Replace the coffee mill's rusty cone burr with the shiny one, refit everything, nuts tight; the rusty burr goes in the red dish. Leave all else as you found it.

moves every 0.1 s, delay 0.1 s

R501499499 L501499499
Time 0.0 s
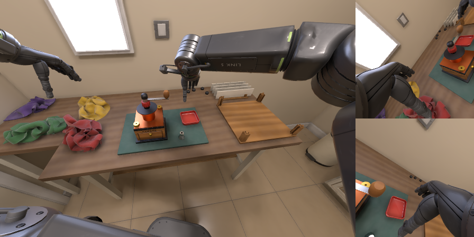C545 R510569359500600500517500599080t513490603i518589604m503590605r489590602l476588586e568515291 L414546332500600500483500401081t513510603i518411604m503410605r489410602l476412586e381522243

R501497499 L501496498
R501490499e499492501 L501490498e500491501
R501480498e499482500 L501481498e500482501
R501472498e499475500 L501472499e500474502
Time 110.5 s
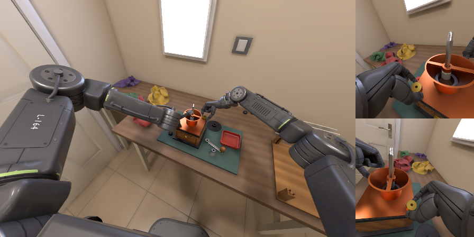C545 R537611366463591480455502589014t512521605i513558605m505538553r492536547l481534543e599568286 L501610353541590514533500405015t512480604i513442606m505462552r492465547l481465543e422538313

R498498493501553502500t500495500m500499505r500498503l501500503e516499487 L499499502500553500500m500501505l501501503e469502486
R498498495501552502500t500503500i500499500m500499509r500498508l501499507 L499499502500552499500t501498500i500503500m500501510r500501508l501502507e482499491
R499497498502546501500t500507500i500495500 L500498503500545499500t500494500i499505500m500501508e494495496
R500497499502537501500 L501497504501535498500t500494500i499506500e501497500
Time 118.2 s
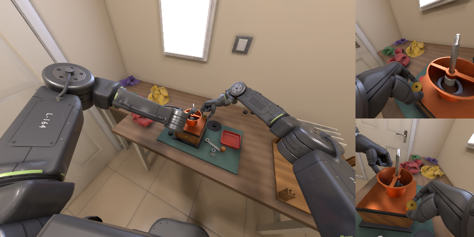C545 R537610366469590470431500572013t511522605i512557605m505538553r491535547l482535543e590569291 L501610353535590525558500419013t513478604i513443605m506462552r492464547l482465543e430539316

R501500495500549500500t501499500i500502500 L498499502500548500500t500502500i501498500
R500499494500553501500t500497500i500503500 L498499502500553500500t500503500i500497500
R499499493501553502500t500495500i500503500m500499504r500499502l500498502e521495485 L498500502500553500500t500504500i500496500m500500502r500501501l500500501e466500485
R498498494501552502500t501496500i500503500m500498506r500499505l500498504 L499500502500553500500m500501505r500502503l500501503e477500489
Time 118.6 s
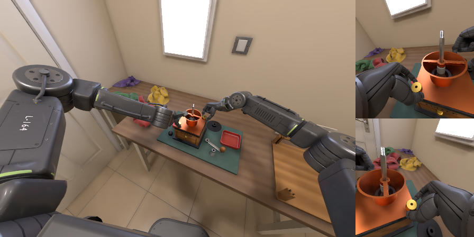C545 R537611365459591490480502598016t511520605i512560605m505538553r491535547l482535543e603566284 L502611353542591503508499400017t513481604i513441605m506462553r492464547l482465543e417539311

R499498497502549502500t501506500i500496500m500499509r500499508l501499507 L500499502500548499500t499495500i499505500m500501510r500502508l501502507e490497494
R500497499502541501500t501506500i501500500 L501497503501539498500t499495500i499505500e500496499
R500498499502529501500t500506500i500501500 L502496503501527497500i500506500e502500501
R500498499501516500500t500505500l500500501 L501496502501515498500t500496500i500500499e499506501
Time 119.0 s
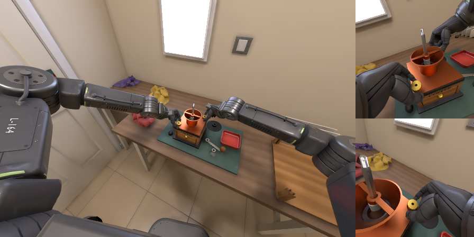C545 R537610365459590514533500595013t513523605i513560605m505536562r491534555l482533550e602568283 L501611353538590480456498410013t512478604i512442606m506464562r492467555l482467549e415537310

Rt500500499i499500500 Lt500501500i500502499e498509501
Rt501504498i501495499r500500499l500500499 L500499499t501495499i501507499m500500499
R501500500500496500500t501509497i501490498m500500498r500500498l500500498 L500500498500496500500t501489497i502513497m500500497r500500498l500500498e497508500
R501499500500488500500t502515496i502486497m500500497r500500497 L500500498500488500500t501485496i502516496e495509499
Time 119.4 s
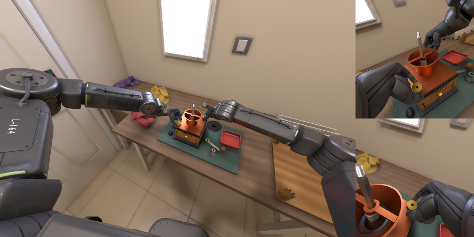C545 R537610365460590518541500591011t512524604i513559605m505536562r491534555l482533550e601568284 L502610354537590477448500415012t513478604i513445605m506463562r492467555l482467550e414540310

R501499501499477500500l501500498 L500501496500477501500t501485496m500500497r500500497
R501500501499463500500m500500497r500500498l501501498 L499501495500464501500m500500497l500500498
R501500502499452500500i501489497r500500498 L499500496501453500500r500500498
R501499504500446500500m500500497r500500498l500500498 L499500496502446499500t503488497i503516495m500500497r500500498l501500498e514521510
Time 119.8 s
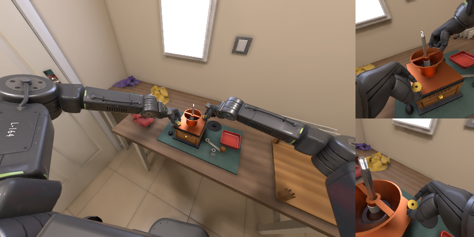C545 R537610365457590504512501599008t513526604i513557605m505536558r492534552l482534547e603566283 L501610353541591488475498403009t511476604i512444606m506463558r492467552l482467547e411546309

R500499505501445501500t500512496r500500498l500500498 L500500496502444499500r500500498l501499498e532510517
R499499504501445502500 L501500496501446499500e545496520
R497499503501450502500t499513496m500500498r500500498l500500498 L502499496501451500500m500500498r500500498l500500498e552484519
R497498501501460502500 L502500496500461501500e551480515
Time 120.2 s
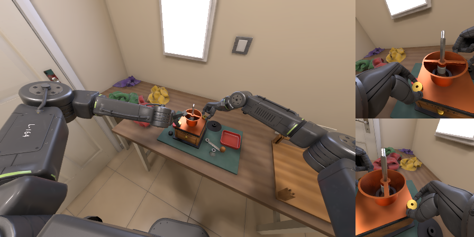C545 R537610366464590477450502587009t514525604i513556604m505536556r492534550l482534545e594569289 L501610354541590516538499407010t512476604i514445606m506463556r492467550l483466545e424546315

R497498499501475502500t499509498i501494499 L501499497500476501500t502492498i501510497l500500499e539476508
R498498498500493501500t500502500i500499500m500500501r500500501l500500501 L500499498500494501500t501499500i500502500m500500501r500500501l500500501
R500499498500513500500t501500500i500501500 L499500499500513501500t501501500i500499500
R501499497500532499500t500499500i500502500 L499500501500532501500t501502500i500499500e471492490
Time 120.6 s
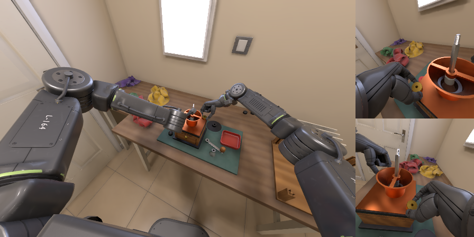C545 R537610366469590469430500571011t514523605i513556604m505536555r492533549l482534545e589569292 L501610353535590526559500419011t511477604i513444606m506463555r492467549l482466544e431540316

R502500496500546499500t500499499i500503500 L499500502500545500500t501502500i501498500
R501499494500552500500t500498499i500503500 L499499502500551500500t500503500i500498500
R499499493501554501500i500503500e525492482 L498499501500553500500t500506500i500494500m500500502r500500501l500500501e463499484
R498499493501553502500t501498500i500501500e512501490 L498499502500553500500t500504500i499496499m500500504r500500502l500500502e473500488
